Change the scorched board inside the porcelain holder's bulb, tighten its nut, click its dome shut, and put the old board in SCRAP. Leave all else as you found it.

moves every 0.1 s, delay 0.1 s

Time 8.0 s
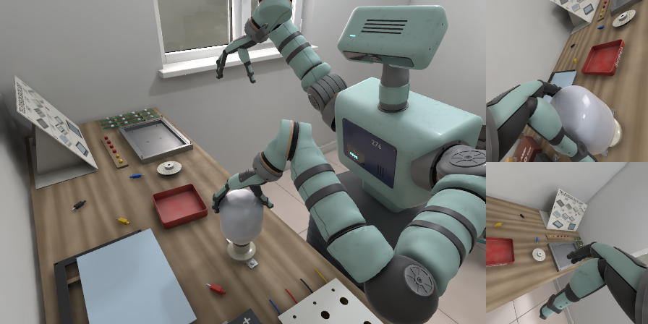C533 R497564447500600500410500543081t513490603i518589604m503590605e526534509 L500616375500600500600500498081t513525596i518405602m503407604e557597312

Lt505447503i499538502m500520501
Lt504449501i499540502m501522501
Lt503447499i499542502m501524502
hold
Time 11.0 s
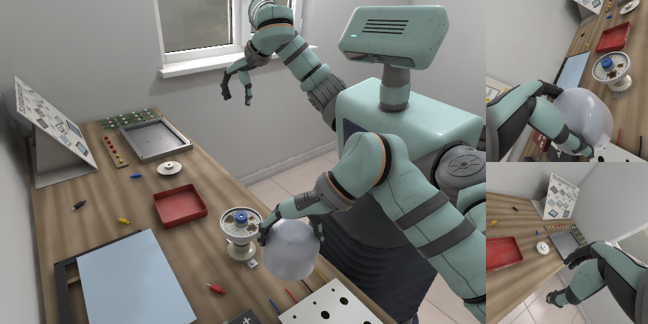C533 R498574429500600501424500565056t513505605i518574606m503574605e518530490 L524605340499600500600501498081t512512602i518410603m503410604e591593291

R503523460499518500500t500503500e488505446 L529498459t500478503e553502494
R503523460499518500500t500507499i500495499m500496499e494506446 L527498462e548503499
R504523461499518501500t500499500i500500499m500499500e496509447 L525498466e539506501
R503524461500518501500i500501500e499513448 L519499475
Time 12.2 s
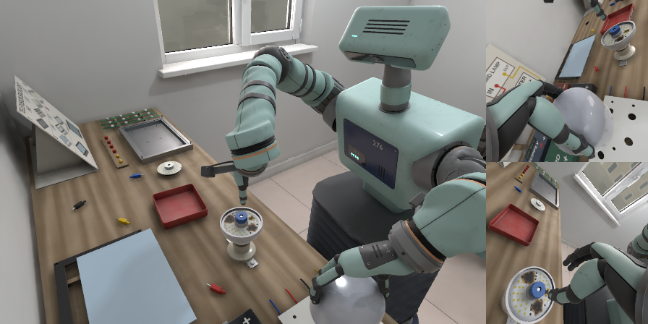C533 R501608377500600501500499600046t513510605i518569605m504569605e518550424 L541605315500600500600500498081t513512602i518410603m503410604e623596288

R500520496499518500500
R500519499499517500500
R500517501499516500500
R501514502500512500500 Lt499480503
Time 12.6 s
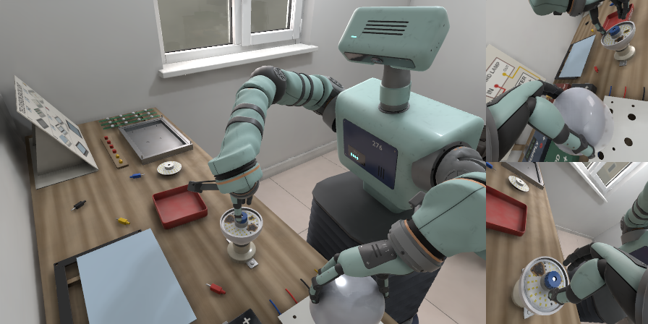C533 R501618375500600500527500596046t513510605i518569605m504569605e517560420 L540605316500600500600500498081t513512602i518410603m503410604e623596288

R502508502500508500500
R502503502
hold
hold
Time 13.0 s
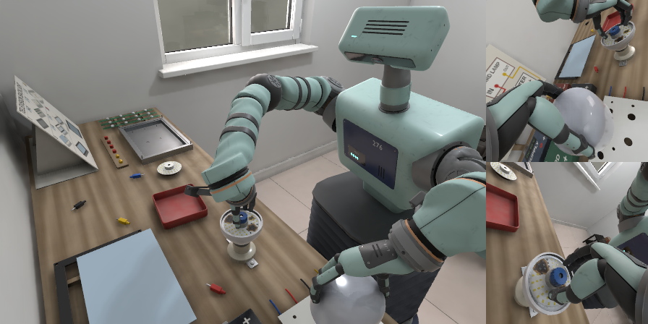C533 R501622375500600500536499593046t513510605i518569605m504569605e514565420 L541605316500600500600500498081t513512602i518410603m503410605e623596288

hold
L501498501
hold
R501499504
Lt499481503i498526503
hold
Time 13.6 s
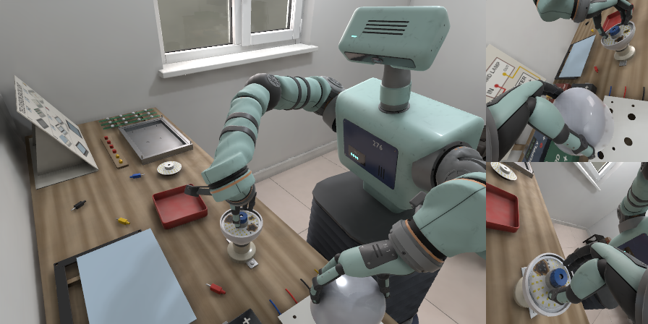C533 R501622375500600500536500593046t513510605i518569605m504569605e514565421 L541605316500600500600500498081t513512602i518410603m503410605e623597288

hold
R500499502t500505500i500495500m500495500
R499500502t500507500i500492500m500492500
R499500502t500512500i500488500m500488500
Rt500511500i500488500m500488500
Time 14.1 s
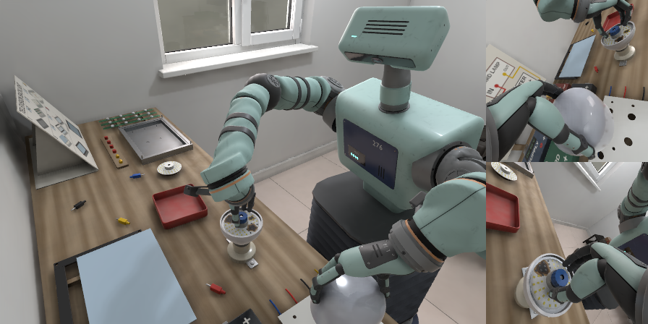C533 R500622375500600500536500593039t513514605i518565605m504565605e514565421 L541605316500600500600500498081t513513602i518410603m503410605e623596288

Rt500504499i500497499m500498499
Rt501515495i500490497m500496498
Rt503528488i499482493m500492496
R501498502500498500500t504536482i499477490m500488495
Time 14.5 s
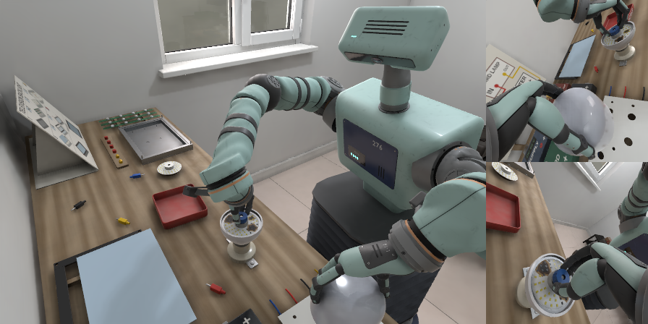C533 R500622375500600500536500593021t513522604i518556605m504556604e514565421 L541605316500600500600500498081t513513602i518410603m503410605e623596288

R502498502500488500500t504534483m500490496
R502498502499475501500t503534484i499476490m501488496
R503498503499461500500
R502498503500450500500t502533483
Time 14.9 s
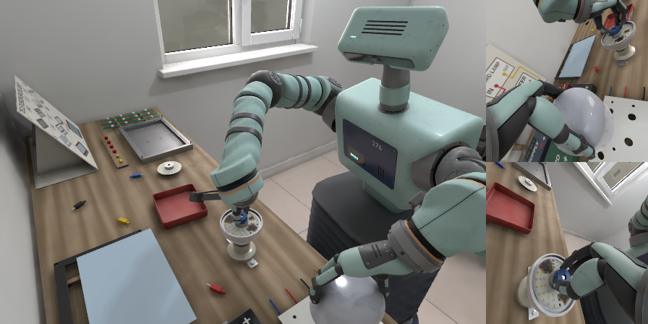C533 R500622375500600500510500600017t515524604i521553604m503555604e515563420 L540605315500600500600500498081t513513602i518410603m503410605e623596288

R502498503500447500500t502535482i495482492m501488495
R502498503500446500500t502533484i494485493e493484518
R501498503500446500500t502531486i493486494m500489496
R501498503500446500500t502530487
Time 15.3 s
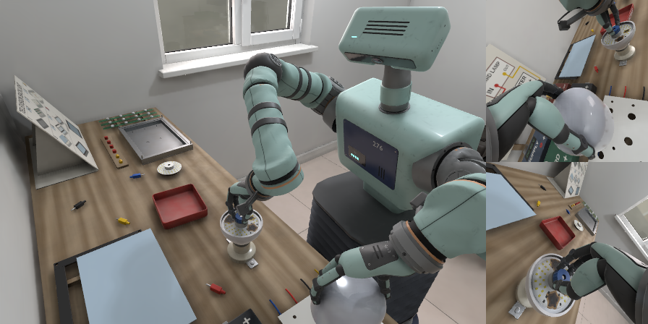C533 R500622375500600500435500576016t514524604i522551604m504555604e514554426 L541605315500600500600500498081t513513602i518410603m503410605e623596288

R501498503500446500500t502530487m501490496
R501498504500445500500t501528488i498484494m501491496e480497536 Li498527503m502514501
R501498504500446500500t499527488i499485494m501492496
R500498504500446499500t498526489
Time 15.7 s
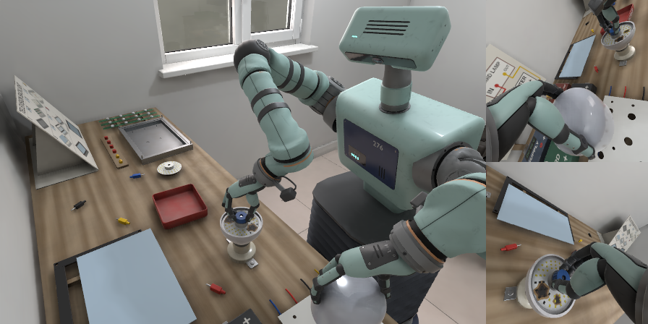C533 R500622375500600500400500503017t517524604i519553605m503554604e508550440 L541605315500600500600500498081t513513602i518411603m503411605e623596288

R500498503500446499500
R499498503500446500500
R499498504500446500500
R499498503499447499500t497521493i498488496m501493498
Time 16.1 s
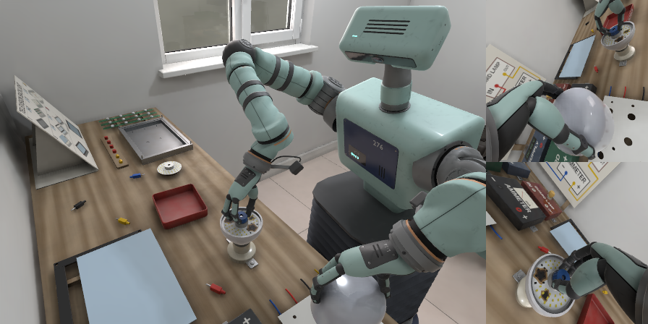C533 R501622375500600501430501429017t516524604i520553605m503554604e500553458 L541605316500600500600500498081t513513602i518411603m503411605e623597288

R498498503499456499500t499507498i499496499m500497499
R498498502499469500500t500499500i500501500m500500499
R498498502499494500500t500498500m500501500
R499499502499518500500t500498500i500501500m500502500
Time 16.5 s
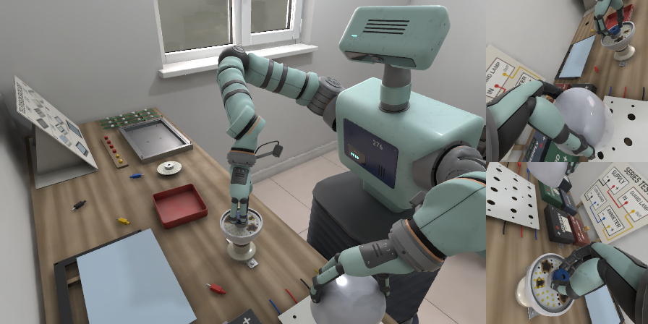C533 R500622375500600500478500402020t517522604i520556605m503555604e496560469 L541605316500600500600500498081t513513602i518411603m503411605e623597288

R500499502500536500500t500498499m500503500
R501498501500546500500t499495500i499504500m500505500
R501498501500550500500t498495500i498505499
R501498501500551501500t497497501i498505500m501503501
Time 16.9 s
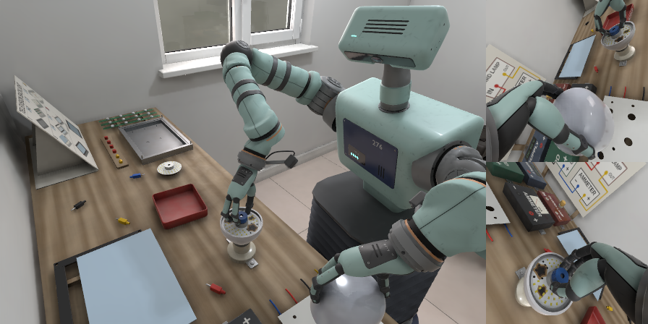C533 R500622375501600500428501430027t516519604i520559605m503559604e498555463 L541605316500600500600500498081t513513602i518411603m503411605e623597288

R501498501500551501500i498502500
R501498501500551501500
R501499502500551500500t499500500
R501499502500551500500
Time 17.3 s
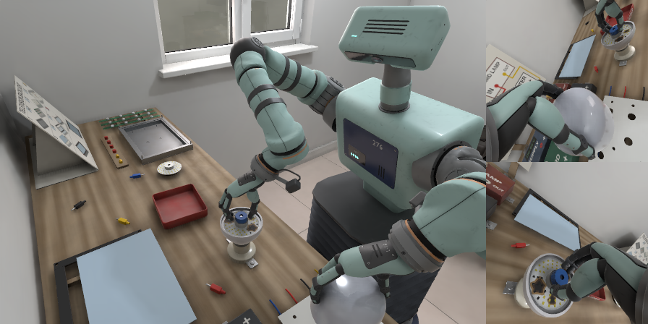C533 R500622375500600499400500501032t514517605i518562605m503561605e506549445 L541605316500600500600500498081t513513602i518411603m503411605e623597288

R501499501501550500500 Li498528503
R502498501501550500500
R502499501500550500500
R501499501500550500500
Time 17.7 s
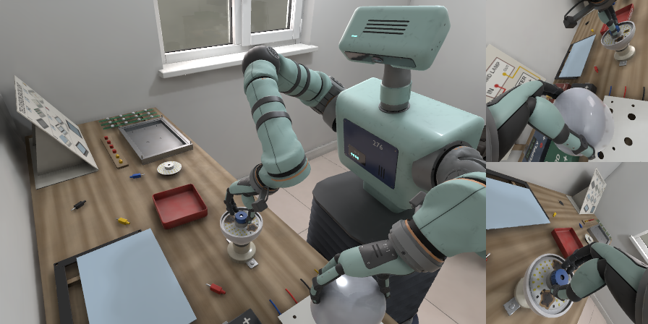C533 R500622375500600500430500572032t513517604i518562605m504561605e513551430 L541605316500600500600500498081t513513602i518411604m503411605e623596288

R501499502500550500500e504522480
R501498502500550500500t499503500i500498500m500497500
R500499502500550500500t499505500i500495500m500495500
R501499502500548500500m500495500
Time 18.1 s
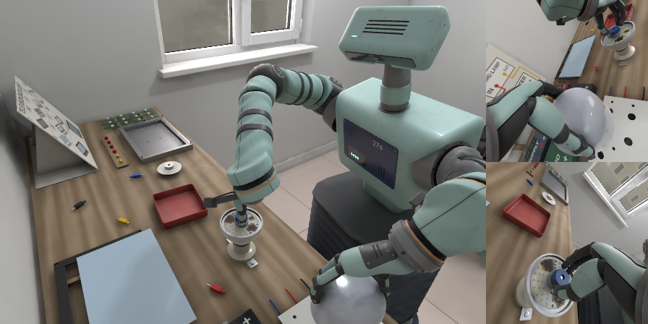C533 R500622375500600500501500600030t513518604i518561605m504560605e516559421 L541605316500600500600500498081t513513602i518411604m503411605e623596288

R501499502500540500500t500504500i500495500m500495500
R501499502500529500500t500502500i500495500m500496500
R501499502500516500500t501506499i500496499m500498499
Rt503521493i499487496m500494497
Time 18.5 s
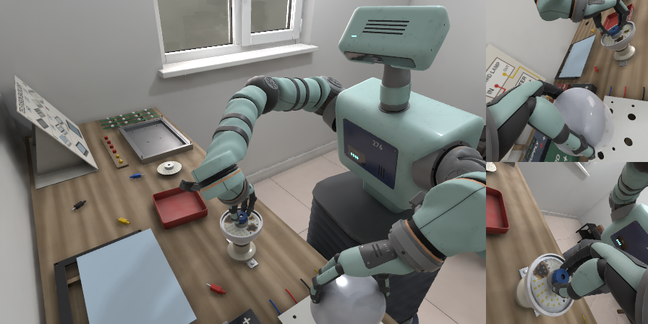C533 R500622375500600501553499585023t512521605i518556606m504556606e513566421 L541605316500600500600500498081t513513602i518411604m503411605e623596288

Rt505534485i499479491m500489495
Rt506537482i499477490m500488495
R501498503499498500500t505535483i499476490m501487495
R501498503499488500500t505532486i500478491m501489496
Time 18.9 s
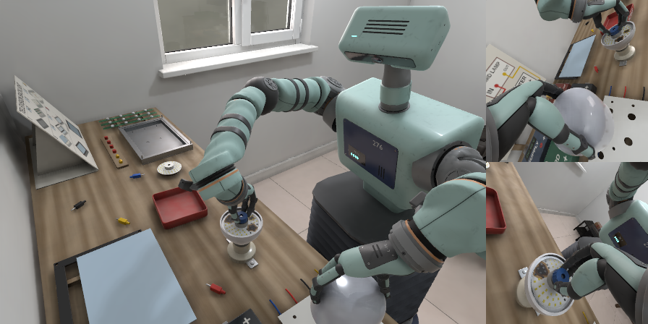C533 R500622375500600501554499584018t512524604i517556605m503554605e513567421 L541605315500600500600500498081t513513602i518411604m503411605e623597288

R501499503500476500500t504530487i499479492
R501499503500463501500t506529488i494483493m500490496
R501498503500453501500t507526489i494485494m501491496
R501498503500450500500t506524491i496486495m501492497e502483506
